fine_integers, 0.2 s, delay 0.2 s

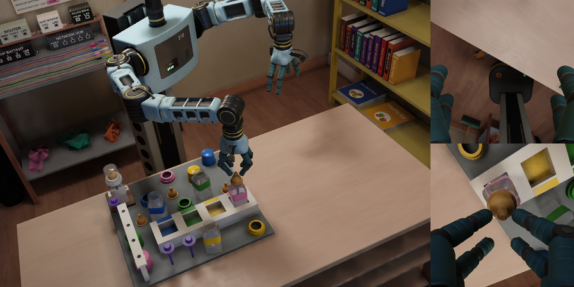R 602 -303 182, -2 0 -100, -86 -51 2, 19, tips 19 -18 131, 19 18 131, -19 17 131, -19 -17 131. L 539 91 253, 0 0 -100, 0 -100 0, 112, tips 19 66 131, 19 -66 131, -19 -66 131, -19 66 131. Base. Camera 1221 -1055 1107, -52 56 -64, 79 60 -11
60225,-30289,18201,27163,-15506,-275,1912,1862,-1759,13061,1857,1773,13099,-1857,1743,13108,-1857,-1740,13126,53922,9122,25346,-31403,-3,31,11170,1857,6610,13104,1857,-6609,13104,-1857,-6609,13104,-1857,6614,13101,0,0,0

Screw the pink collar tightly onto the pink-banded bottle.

52680,-31128,20530,30321,-7571,-207,5429,1863,-3559,13161,1857,3573,13099,-1857,3543,13108,-1857,-3540,13126,53925,9163,25347,-31400,-5,11,11170,1857,6611,13104,1857,-6608,13104,-1857,-6609,13104,-1857,6614,13101,-5,-8,2
